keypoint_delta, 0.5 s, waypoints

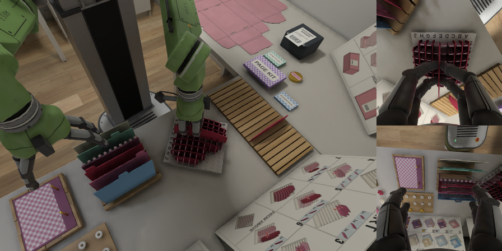R -234 425 177, 0 100 0, 78 0 62, 126, tips 18 -74 147, 18 74 147, -18 74 147, -18 -74 147. L 33 549 322, 9 99 -5, 21 4 98, 0, tips 18 5 145, 18 -6 145, -18 -6 146, -18 6 145. Base. Camera 654, 3 86 51, 100 -4 0

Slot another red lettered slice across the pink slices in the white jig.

R500500500500500500500500500 L500512500500500500500500500t500471480i500542465m500543464r500459467
